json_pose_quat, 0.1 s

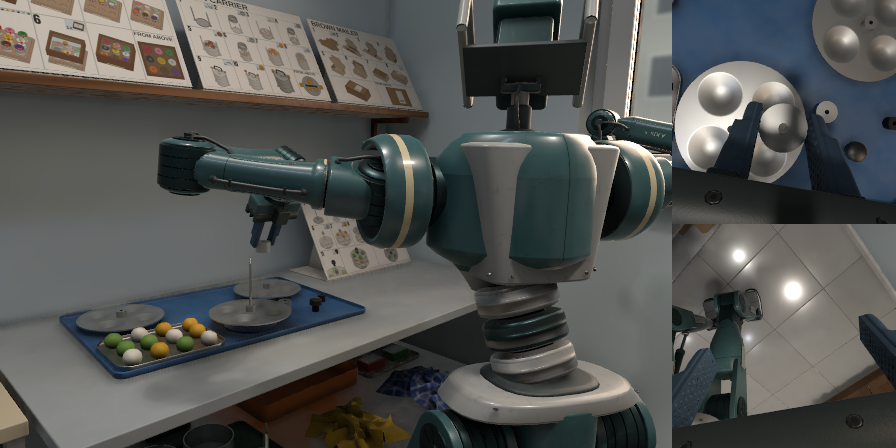R 269 -382 270, 0 0 -100, 0 -100 0, 110. L 463 361 196, 46 19 -87, 40 -92 1, 34. Base. Camera -722 510 419, 95 -26 -15, -26 -97 2
{"right": {"position": [0.269, -0.382, 0.270], "rotation": [0.000, -1.000, 0.000, 0.000], "gripper": 0.110}, "left": {"position": [0.463, 0.361, 0.196], "rotation": [0.049, -0.946, -0.197, -0.251], "gripper": 0.034}, "base": [0.000, 0.000, 0.000]}

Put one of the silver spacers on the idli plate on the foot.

{"right": {"position": [0.269, -0.382, 0.271]}, "left": {"position": [0.442, 0.388, 0.199], "rotation": [0.052, -0.946, -0.199, -0.252], "gripper": 0.000}}
